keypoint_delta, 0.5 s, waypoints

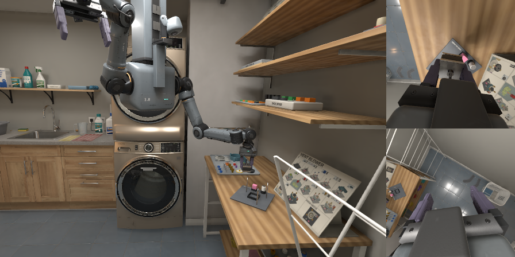R -284 -130 562, 30 90 -31, -72 0 -69, 94. L 349 465 1187, 0 100 0, 100 0 -6, 50. Base. Camera 1515, 1 19 98, 100 -3 0

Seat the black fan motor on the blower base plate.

R500500500500500501500501500 L516501438469501458531501541 B500500500
